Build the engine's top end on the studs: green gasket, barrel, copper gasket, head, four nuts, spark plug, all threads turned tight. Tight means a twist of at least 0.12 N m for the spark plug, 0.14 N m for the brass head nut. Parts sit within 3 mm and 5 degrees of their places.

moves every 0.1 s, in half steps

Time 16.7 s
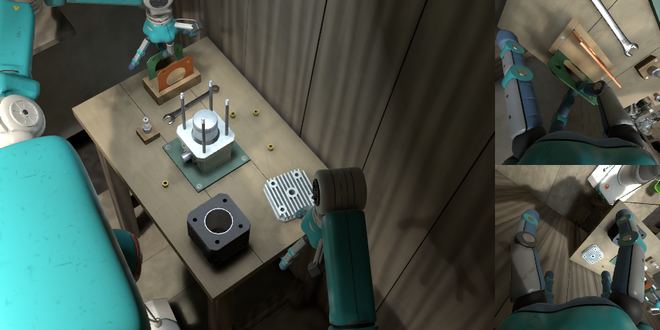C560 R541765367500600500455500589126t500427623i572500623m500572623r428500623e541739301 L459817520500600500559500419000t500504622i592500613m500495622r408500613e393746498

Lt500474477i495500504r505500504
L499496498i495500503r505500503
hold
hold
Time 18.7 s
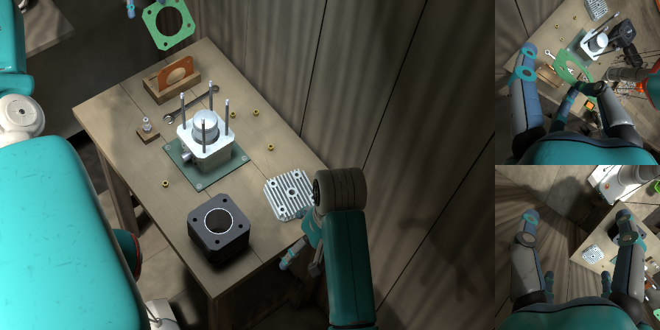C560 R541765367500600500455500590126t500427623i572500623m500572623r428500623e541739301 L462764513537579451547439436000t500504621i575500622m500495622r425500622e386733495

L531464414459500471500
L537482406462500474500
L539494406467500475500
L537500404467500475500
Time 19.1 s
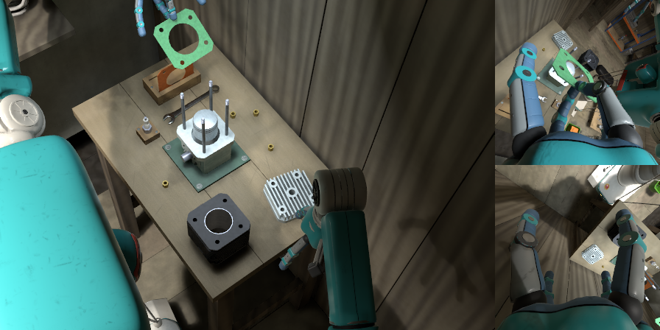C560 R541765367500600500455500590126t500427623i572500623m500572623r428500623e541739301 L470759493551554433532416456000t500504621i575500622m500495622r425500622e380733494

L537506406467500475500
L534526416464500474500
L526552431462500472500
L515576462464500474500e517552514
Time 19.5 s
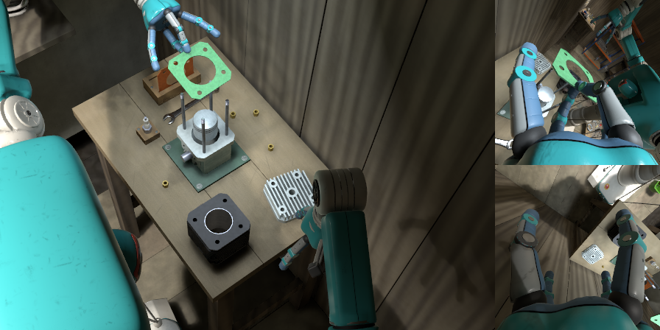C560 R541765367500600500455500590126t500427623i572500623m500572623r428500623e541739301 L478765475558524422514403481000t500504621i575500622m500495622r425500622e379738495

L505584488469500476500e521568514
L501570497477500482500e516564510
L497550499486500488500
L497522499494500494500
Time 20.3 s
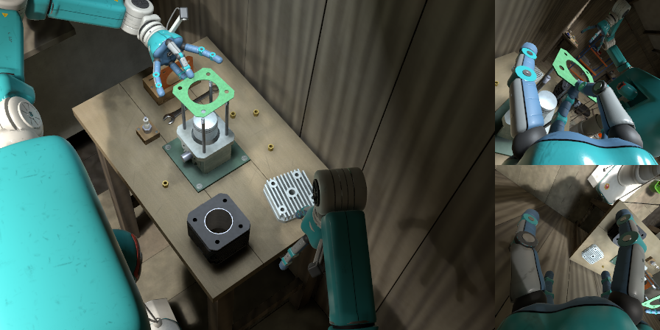C560 R541765367500600500455500590126t500427623i572500623m500572623r428500623e541739301 L479780473560500420500400499000t500504621i575500622m500495622r425500622e383751497

L500502500501502502500
L502506499501504502500
L503506501501504502500
L501508502503504501500
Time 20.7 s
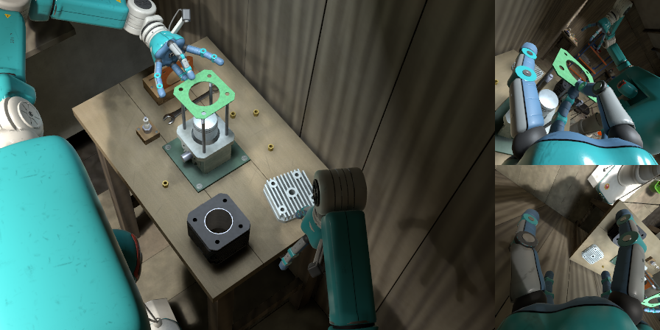C560 R541765367500600500455500590126t500427623i572500623m500572623r428500623e541739301 L479782473558501419501400499000t500504621i575500622m500495622r425500622e384753497

L500508500503504501500
L500508500501504502500
L501506502501504502500
L501506502
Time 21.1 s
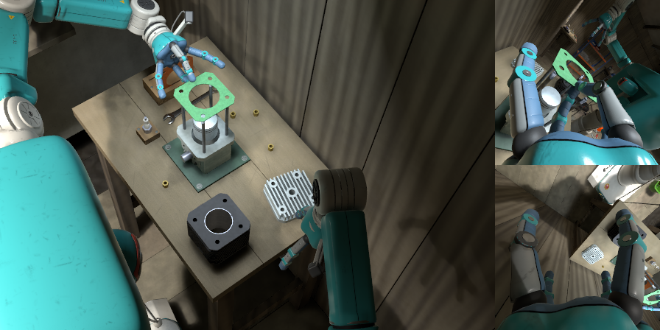C560 R541765367500600500455500590126t500427623i572500623m500572623r428500623e541739301 L480784474556503417502400498000t500504621i575500622m500495622r425500622e386754497

L500506500502502499500
L500508500502502499500t500475478m500537459
L500508500500502500500
L500508500
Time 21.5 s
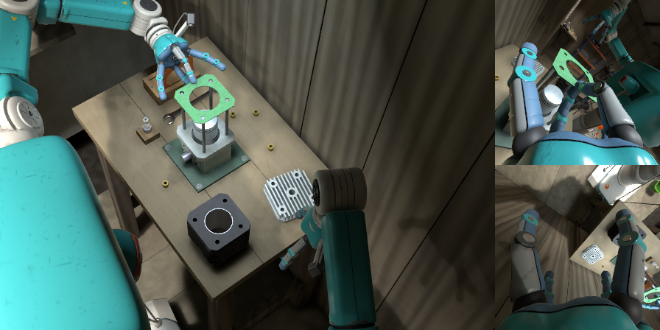C560 R541765367500600500455500590126t500427623i572500623m500572623r428500623e541739301 L480786474554503416502400497000t500504621i575500622m500495622r425500622e388756498

L498508501
L497508499
L499506498
L499504498
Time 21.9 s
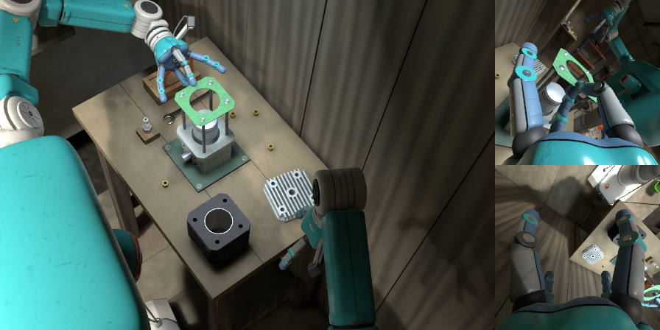C560 R541765367500600500455500590126t500427623i572500623m500572623r428500623e541739301 L480789474554503416502400498000t500504621i575500622m500495622r425500622e388758498

hold
hold
hold
hold
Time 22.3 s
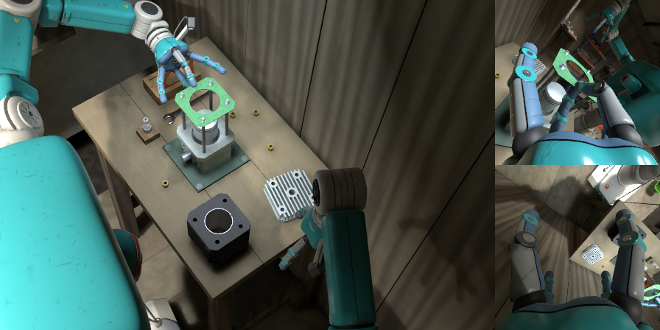C560 R541765367500600500455500590126t500427623i572500623m500572623r428500623e541739301 L480789474554503416502400498000t500504621i575500622m500495622r425500622e388758498

L497512499503500501500
L497528499506500505500
L498536501508500506500
L500540500508500506500
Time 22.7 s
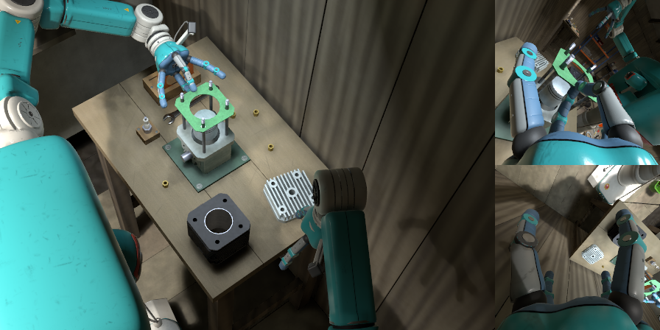C560 R541765367500600500455500590126t500427623i572500623m500572623r428500623e541739301 L480794474554508416505400494000t500504621i575500622m500495622r425500622e389759498

L500542500508500504500
L497540499508500504500
L497536499508500504500
L499530498506500505500t500480485m500531471
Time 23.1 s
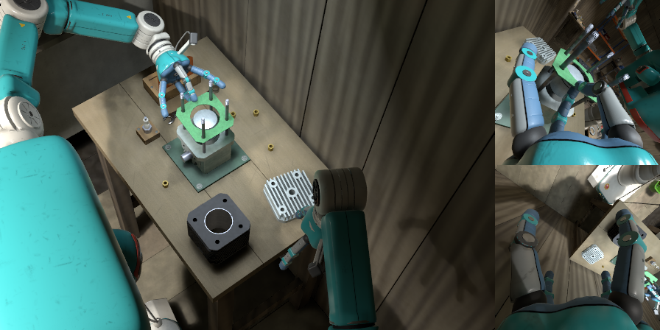C560 R541765367500600500455500590126t500427623i572500623m500572623r428500623e541739301 L480804474554514417508401488000t500504621i575500622m500495622r425500622e390763497

L500516500t500493495m500513492
L498504501t500501500m500499500
Lt500502500m500498500
Lt500502500m500497500
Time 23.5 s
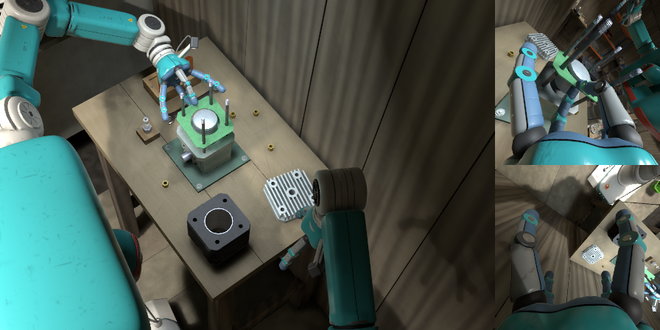C560 R541765367500600500455500590126t500427623i572500623m500572623r428500623e541739301 L480806474554516417509401487000t500506622i575500622m500493623r425500622e391764497

Lt500503499m500497499
Lm500497499
Lm500498500
L497496499505500503500t500503501i504500498m500495501r496500498
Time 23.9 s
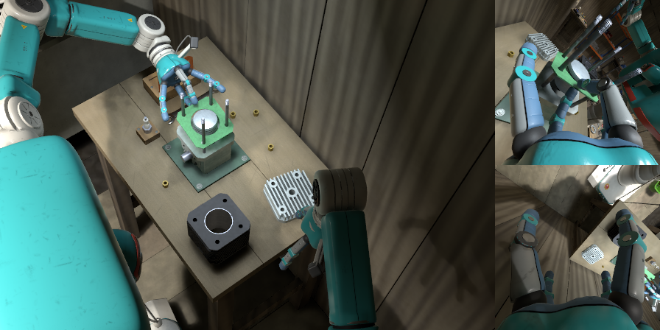C560 R541765367500600500455500590126t500427623i572500623m500572623r428500623e541739301 L480806474554516417509401487005t500509621i575500622m500490622r425500622e391764497

L498494501516500512500t500505501i512500494m500495501r488500494
L498490501530500522500m500495501
L498488501538500528500t500504501i511500493r489500493e499428504
L496490501541500531500i506500495r494500495e501430504
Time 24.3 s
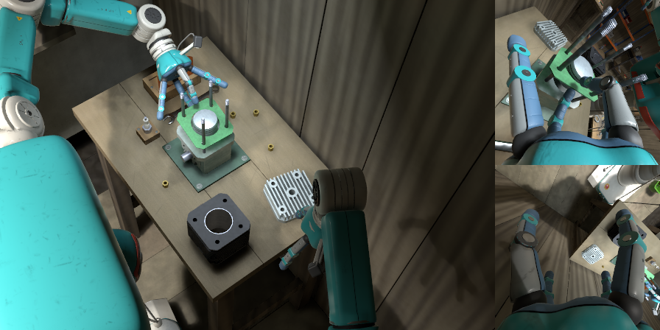C560 R541765367500600500455500590126t500427623i572500623m500572623r428500623e541739301 L479806474550539422523408469015t500514622i587500616m500485623r413500616e390754498

L496490501544500532500i504500497r496500497
L496492501544500532500i505500496r495500496
L497496503536500526500
L496506501528500521500t500501500
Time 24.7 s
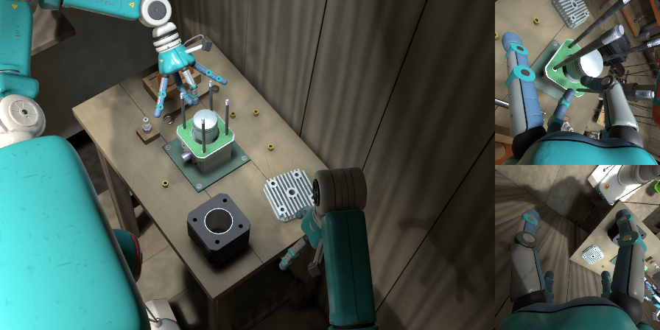C560 R541765367500600500455500590126t500427623i572500623m500572623r428500623e541739301 L479806475537570439541429443017t500515623i589500614m500485623r411500614e391743498

L498518501i503500497r497500497
L500526500505500503500
L497530499i504500497r496500497
L497528499
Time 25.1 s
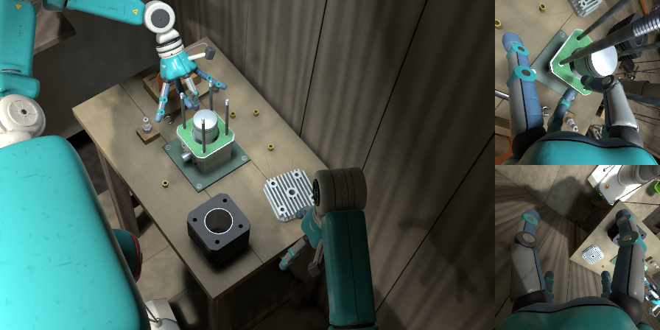C560 R541765367500600500455500590126t500427623i572500623m500572623r428500623e541739301 L478811476534576444545435439018t500516623i589500614m500485623r411500614e393744498

L497528499
L500528500i503500497r497500497
L500528500i503500497r497500497
L497526499i503500497r497500497
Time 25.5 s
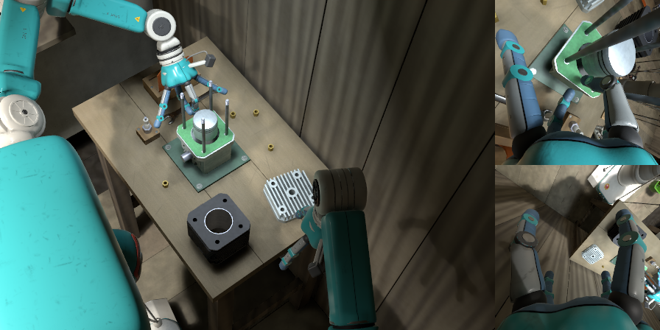C560 R541765367500600500455500590126t500427623i572500623m500572623r428500623e541739301 L478818476534576444545435439018t500516623i592500612m500485623r408500612e395748499

L497514499
Li503500497r497500497
hold
hold
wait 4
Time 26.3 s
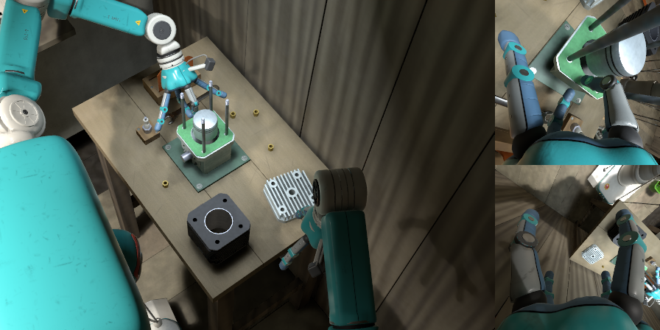C560 R541765367500600500455500590126t500427623i572500623m500572623r428500623e541739301 L478820476534576444544435439018t500516623i591500613m500485623r409500613e395749499

L492480509t500508500m500491500
L487464519t500517500m500483500
L483450524t500519500m500480500
L481442527t500514500
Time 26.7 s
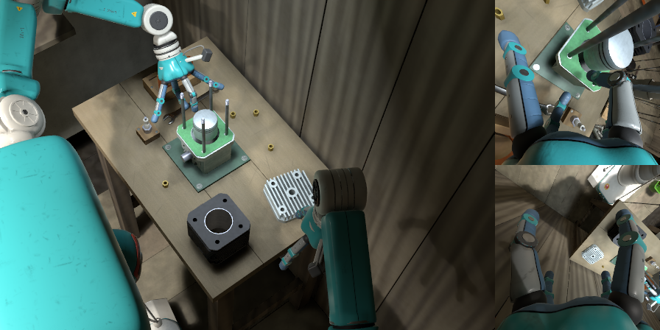C560 R541765367500600500455500590126t500427623i572500623m500572623r428500623e541739301 L476814479534576444545435439044t500530623i591500613m500472623r409500613e392746498

L484434522503500501500
L486426517505500503500m500496500
L490412509508500506500
L496398501511500507500
